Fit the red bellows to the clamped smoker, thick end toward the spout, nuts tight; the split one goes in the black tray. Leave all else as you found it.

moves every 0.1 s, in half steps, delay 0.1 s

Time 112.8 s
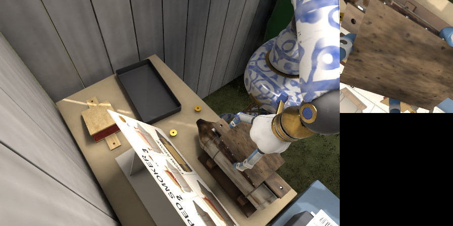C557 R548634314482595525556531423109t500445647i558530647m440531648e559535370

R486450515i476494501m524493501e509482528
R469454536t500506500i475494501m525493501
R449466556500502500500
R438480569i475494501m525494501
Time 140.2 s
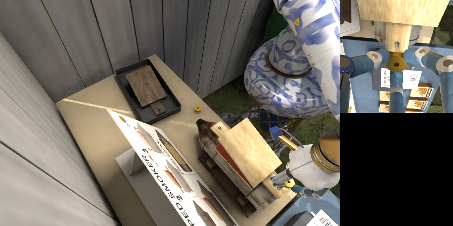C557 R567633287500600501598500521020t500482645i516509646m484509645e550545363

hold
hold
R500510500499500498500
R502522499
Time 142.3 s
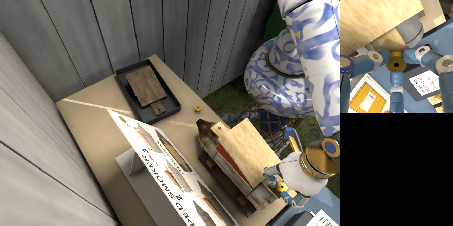C557 R567642287500600500585500447019t500483645i516508645m485510645e554544360

R500500500500608500500
R500500500499610498500
R500500500499610498500
R500500500500608500500e526486492
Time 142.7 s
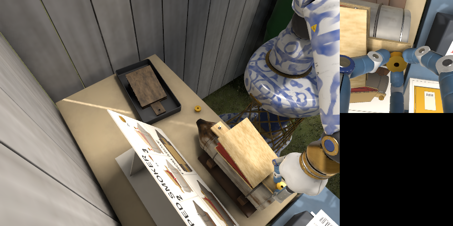C557 R567642287500600500518500402019t500483645i516508645m485510645e561539358

R500500500500608500500
R500500500500610500500
R500500500500610500500i474488484m522484485
R500500500500608500500
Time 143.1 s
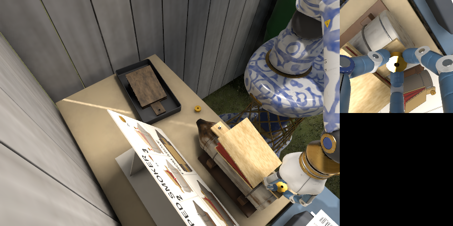C557 R568642287500600500439500421019t500483645i516508645m485510645e568536356

R500500500499608498500
R500500500500610500500
R500500500500610500500e524496493
R500500500500608500500
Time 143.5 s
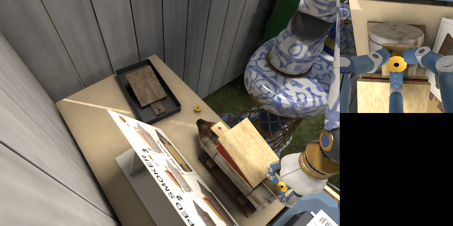C557 R567642287500600500400500492019t500483645i515509645m485509645e575533354

R500500500500608500500m524486484
R500500500500610500500
R500500500500610500500
R500500500500608500500
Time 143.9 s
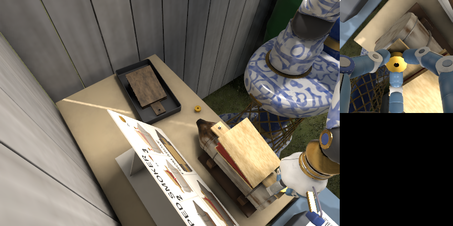C557 R567642287500600500428500569019t500483645i515509645m485509645e581533353

R500500500500608500500
R501502502500602500500t500514493i481491489m518488489
R502502499500564500500t500505498i493497497m507496497e527500489
R502502499500514500500t500499500i500501500m499500500
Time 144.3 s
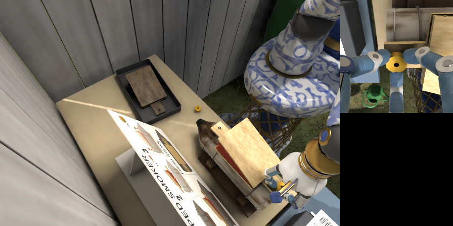C557 R567642287500600500500500600019t500483645i515509645m485509645e586532351

R500502500501454502500i500501500m499500500e505500497
R500502500501404502500t500498500i500501500m498500500
R501502502500384500500t500498500i502500500m499501500
R500500500500382500500t500496500i503500500m498502500
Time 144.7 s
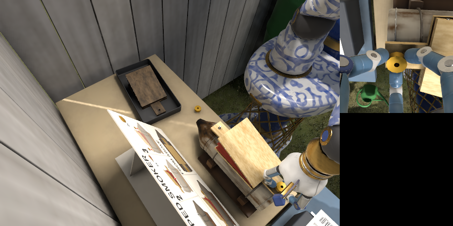C557 R568643287500600500474500597024t500481646i517511646m482509646e588532350

R500498500500382500500t500497500i503500499
R500498500500382500500
R498500501500384500500t500499500i502501500m498501500
R498500501500384500500t500498501
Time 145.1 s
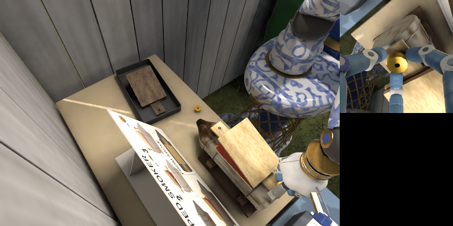C557 R568643287500600500408500539029t500477646i520511645m481511646e582532352

R500500500500384500500i502501501
R500500500500384500500m499501501e465508512
R500500500500382500500t500499500
R498500501500382500500
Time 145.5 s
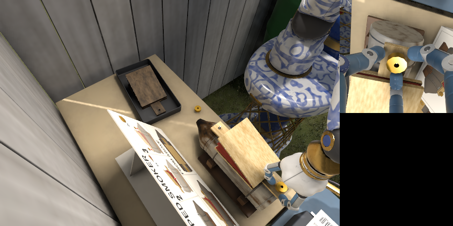C557 R568643287500600500412500453033t500475647i521512646m479512646e576533354

R500500500500384500500
R500500500500384500500
R500498500500384500500
R500500500500384500500
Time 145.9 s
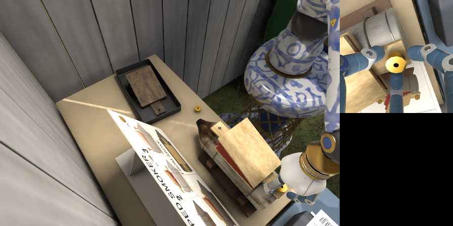C557 R567643287500600500481500402034t500475647i522512646m478513647e569535356

R500500500500384500500e460520508
R500500500500384500500
R498500501501384502500
R500500500501382502500
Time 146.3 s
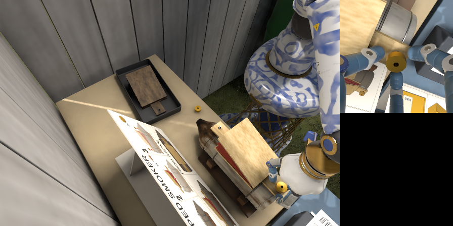C557 R568643287500600500565500424034t500475647i522512646m478513647e561539358

R500500500500382500500
R500500500500384500500e461528507
R501500502500384500500
R500500500500384500500t500503500i498499500m503498500
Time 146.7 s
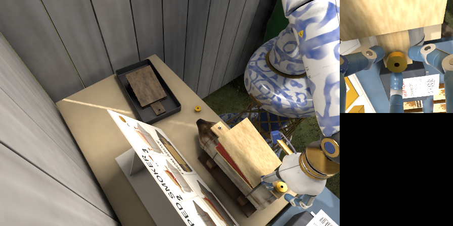C557 R567643287500600500600500503034t500475647i522512646m478513647e553544360

R500500500500384500500t500508500i493496500m505497500
R500500500501392502500t500510500i491495500
R500500500500432500500t500505500i496498500m505497500
Rt500500499i500501500m505497500
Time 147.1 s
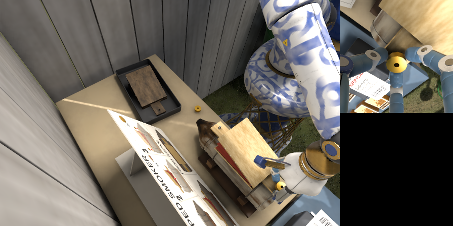C557 R567643287500600500562500578024t500481647i517510647m482511647e547551360

Rt500508496i491494495m510494495
Rt500515493i482489490m518490490
R498500501500508500500t500516492i480487488m519490488
R498498501500546500500t500515493i481488489e507490500
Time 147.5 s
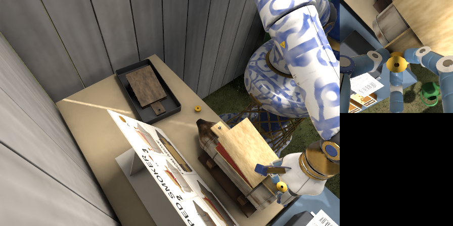C557 R568643287501600500554500584020t500482646i516510646m484509647e546551361

R498498501500588500500i482488489m518490489
R498498501500608500500t500516492i480488488m519489488
R501498502500610500500t500518491i478487486m521487486
R501498502500610500500t500520490i475486484m523486484e531474496
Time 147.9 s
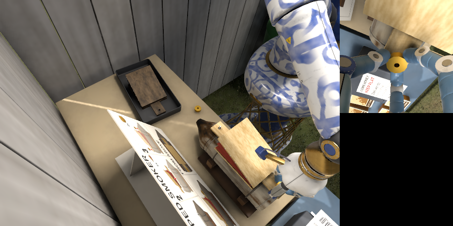C557 R568643287501600500590500543019t500483646i516509646m485509646e550547360

R501496502500610500500t500521489i474485483m524485483
R500496500500610500500
R500498500500610500500
R500498500500610500500
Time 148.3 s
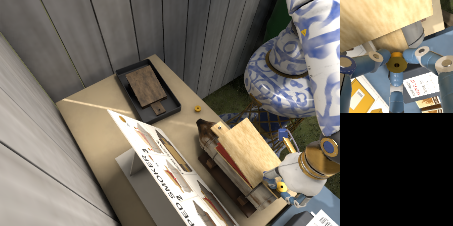C557 R567643287500600500592500461019t500483646i516509646m485509646e557541359

R500498500500610500500e530484494
R500498500500610500500
R500498500499610498500
R500498500499610498500
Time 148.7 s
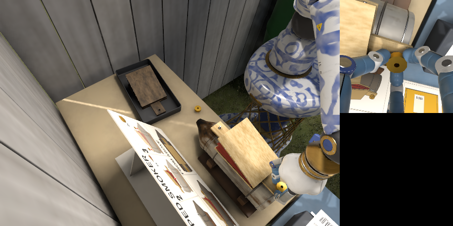C557 R567643287500600500532500405019t500483646i516509646m485509646e564538357

R500498500500610500500
R500498500500610500500
R500498500500610500500
R500498500500610500500
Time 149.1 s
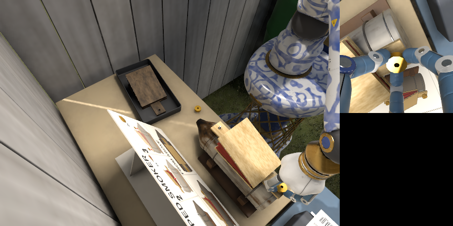C557 R567643287500600500451500413019t500483646i516508646m485509646e572535355

R500498500500610500500e523492494
R500498500500610500500
R499498498500610500500
R500498500500610500500
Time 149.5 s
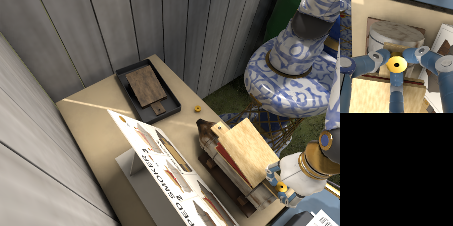C557 R567643287500600500402500479019t500483646i516508646m485509646e577533354

R500498500500610500500
R500498500500610500500
R500498500500610500500
R500498500500610500500
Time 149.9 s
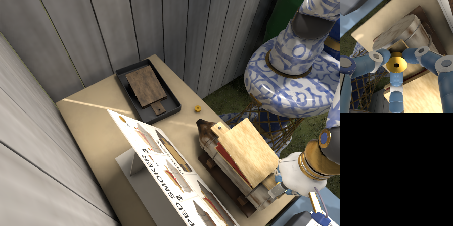C557 R567643287500600500419500559019t500483646i515509646m485509646e583532352

R500498500500610500500
R500498500500610500500
R500498500502602499500t500516492i480488487m518489488
R500498500502562499500t500505498i493496497m507496497e525502490
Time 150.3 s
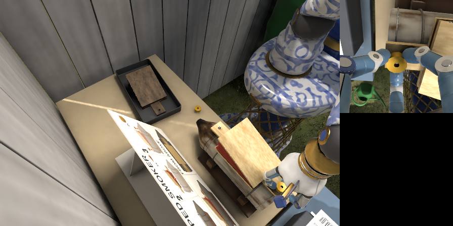C557 R567643287500600500490500600019t500483646i516509646m485509646e589532350

R500498500501514502500t500499500i500501500m499500500
R500498500499454503500t500499500i501501500m499500500e504500499
R500500500500404500500t500498500i501501500m499501500
R501500502500386500500t500498499i502500499m499501499
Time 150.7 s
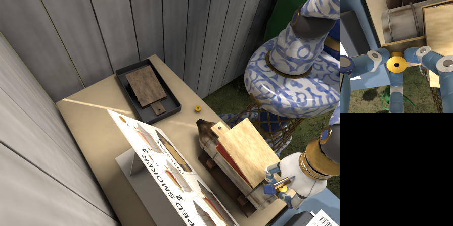C557 R567643287500600500503500600023t500481647i517511647m483510647e592532349

R498500501500384500500t500495499i505501499m496503499
R498498501500382500500t500495500m495503500
R500500500500382500500i503502500m496502500
R500500500500384500500i501501501
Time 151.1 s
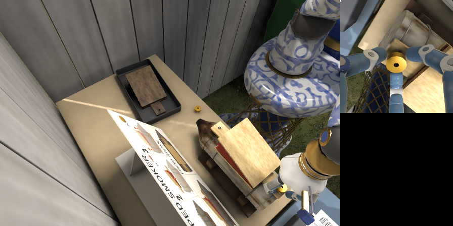C557 R567643287500600500424500565031t500477646i521511646m480512646e587532350

R500500500500384500500
R498498501500382500500
R501498502500382500500t500499500
R500500500499384498500
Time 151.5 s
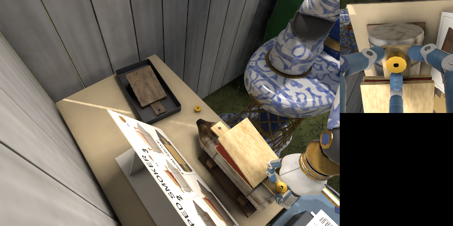C557 R567643287500600501402500482034t500475646i522512647m478513646e582532352

R500500500500384500500
R500500500500384500500
R500500500500384500500e463510510
R498500501500384500500
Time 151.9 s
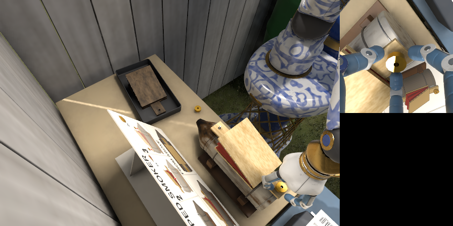C557 R568643287500600500452500412035t500474646i522512647m478513646e576533354

R498500501500384500500
R500500500500384500500
R500500500500384500500
R500500500500382500500
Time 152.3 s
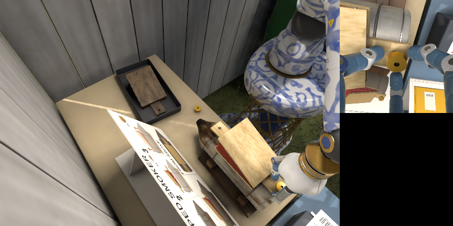C557 R567643287500600500539500408035t500474646i522512647m478513646e568536356

R500500500500382500500
R500500500500384500500
R500500500501384502500
R500500500501384502500e461524510
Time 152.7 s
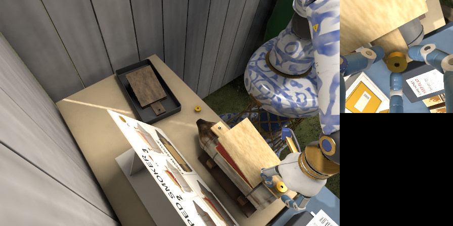C557 R567643287501600500596500473035t500474646i522512647m478513646e561539358

R501500502500384500500t500502500i497498500m502499500
R498500501500384500500t500508500i495497500m507496500
R500500500500392500500t500511500m509495500
R500500500500432500500t500504500i495497499m504498500
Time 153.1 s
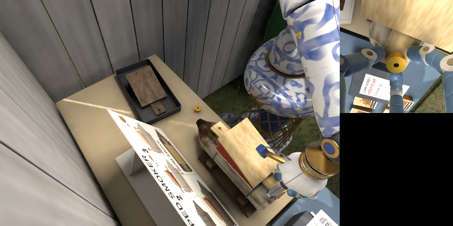C557 R567643287500600500582500558030t500477646i520511647m480512646e553545360

Ri495497500m500501500
R501500502t500504498i495497498m507497497
Rt500513495i487493493m517491492
Rt500517492i482490489m521488488
